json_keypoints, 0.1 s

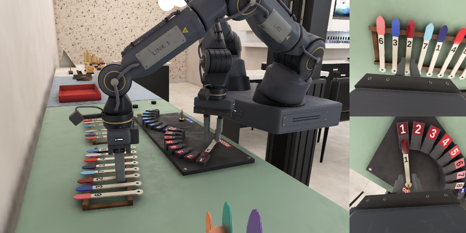R 314 162 50, 0 0 -100, 72 -70 0, 24. L 609 253 26, 0 0 -100, -14 -99 0, 12. Base. Camera 701 833 330, -35 -90 -27, -93 36 1
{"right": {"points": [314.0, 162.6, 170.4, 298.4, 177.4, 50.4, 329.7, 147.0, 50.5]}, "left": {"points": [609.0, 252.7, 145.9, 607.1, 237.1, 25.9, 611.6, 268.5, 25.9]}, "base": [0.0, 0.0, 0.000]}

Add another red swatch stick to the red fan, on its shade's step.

{"right": {"points": [319.3, 155.5, 201.8, 303.9, 170.5, 81.7, 334.6, 139.4, 81.8]}, "left": {"points": [607.5, 252.5, 162.8, 606.4, 242.6, 42.8, 609.1, 262.4, 42.8]}, "base": [0.0, -0.1, 0.000]}
